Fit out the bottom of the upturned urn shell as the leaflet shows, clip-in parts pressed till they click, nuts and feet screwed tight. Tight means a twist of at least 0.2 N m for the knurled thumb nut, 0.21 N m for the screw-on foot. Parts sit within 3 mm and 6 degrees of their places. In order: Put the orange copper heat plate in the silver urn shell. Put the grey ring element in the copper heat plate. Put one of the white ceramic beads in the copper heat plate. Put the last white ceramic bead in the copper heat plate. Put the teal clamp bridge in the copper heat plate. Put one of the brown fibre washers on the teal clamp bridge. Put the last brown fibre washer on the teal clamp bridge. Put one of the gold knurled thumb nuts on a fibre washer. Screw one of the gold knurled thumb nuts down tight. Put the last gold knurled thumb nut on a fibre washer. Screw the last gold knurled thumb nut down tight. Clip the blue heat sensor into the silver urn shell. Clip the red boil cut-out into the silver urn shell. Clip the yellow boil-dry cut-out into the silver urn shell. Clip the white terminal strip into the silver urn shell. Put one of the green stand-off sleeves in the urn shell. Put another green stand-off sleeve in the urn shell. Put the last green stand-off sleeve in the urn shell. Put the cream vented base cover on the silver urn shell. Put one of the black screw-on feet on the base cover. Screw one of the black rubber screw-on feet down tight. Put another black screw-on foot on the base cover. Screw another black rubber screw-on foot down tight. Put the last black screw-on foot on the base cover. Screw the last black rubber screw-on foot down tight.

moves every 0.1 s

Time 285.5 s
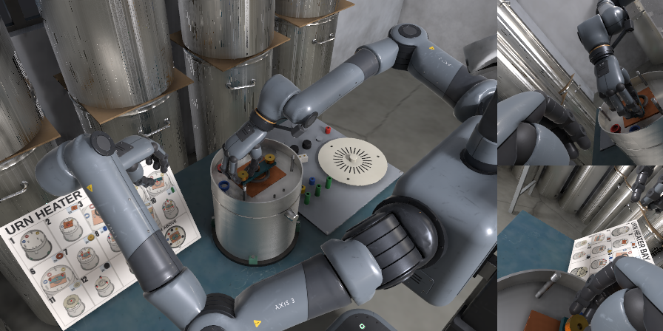C545 R498687425500600500414500449019t517528624i525563625m506564625r487540567e598630481 L452660400518594529450535420020t517471623i525435625m506435624r486434621e488667321

R499499500500481501500t500503499i500500499m500501499
R499499500500494500500t500507497i500501499m500501498r500500497
Rt500511496i500499499m500500498
Ri500498499m500498499r500500497
R498499501500504500500t501515495i500495498m500496498r500500497
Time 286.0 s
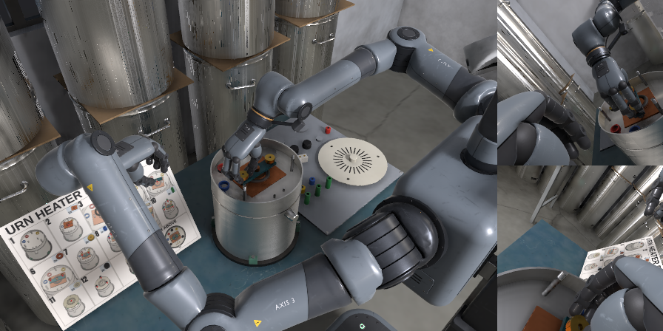C545 R498687425500600499420500441018t518529623i525562624m506564624r487540564e597632481 L452660401518594529450535420020t517471623i525435625m506435624r486434621e488667321

R498499501501515500500t502524491i499491496m500491496r500500497
R498499501501524500500t502527489i499489496m500489495r500500497
R498499501501528500500t503527489i499489496m500488495r500500497
R498499502501529500500t504527490
R497499502501529501500t506527490i499490497r500501497e496494497
